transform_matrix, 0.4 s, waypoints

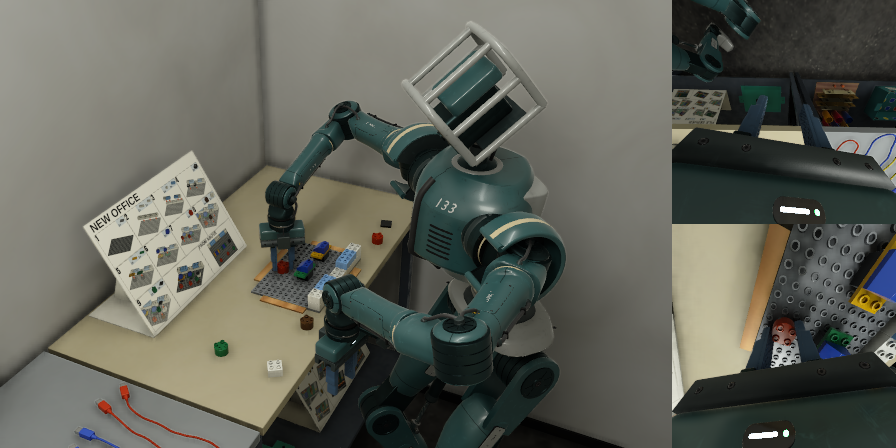R 349 -365 26, 0 -1 -100, -99 13 0, 31. L 365 162 107, 0 0 -100, 81 58 0, 46. Base. Camera 707 1143 1103, -27 -81 -52, -95 31 1
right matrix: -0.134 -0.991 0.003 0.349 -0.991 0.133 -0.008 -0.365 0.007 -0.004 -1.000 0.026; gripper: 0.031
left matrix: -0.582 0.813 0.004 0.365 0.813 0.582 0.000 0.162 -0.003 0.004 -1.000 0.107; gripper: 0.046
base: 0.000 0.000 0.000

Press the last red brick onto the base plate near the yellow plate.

right matrix: -0.133 -0.991 -0.005 0.348 -0.991 0.133 -0.008 -0.365 0.009 0.003 -1.000 0.025; gripper: 0.048
left matrix: -0.582 0.813 0.004 0.366 0.813 0.582 0.000 0.161 -0.003 0.004 -1.000 0.107
